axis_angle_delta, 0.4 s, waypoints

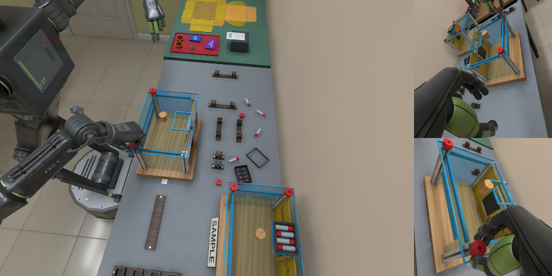R 423 -183 227, 0 0 -100, 67 74 -1, 20, tips 15 24 125, 24 59 126, 6 58 126, -10 43 56, -22 41 51. L 393 335 313, 4 -8 -100, -42 90 -9, 44, tips 16 -18 124, 24 -76 125, 7 -76 125, -10 -40 66, -21 -39 60. Base. Camera 701 -570 892, -3 55 -83, 100 9 3

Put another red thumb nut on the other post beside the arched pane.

right position: 0.1 0.3 -0.6; rotation: -0.44 -0.68 -0.59 0.4; gripper: 0.5; thumb: 0.0 1.6 -0.4; index: -0.1 -0.8 -0.3; middle: 0.0 -0.8 -0.3; ring: 0.0 0.0 0.0; little: 0.0 0.0 0.0
left position: 0.0 0.0 0.0; gripper: 4.4; thumb: 0.0 0.0 0.0; index: 0.0 0.0 0.0; middle: 0.0 -0.1 0.0; ring: 0.0 0.0 0.0; little: 0.0 0.0 0.0
base: 0.0 0.0 0.0
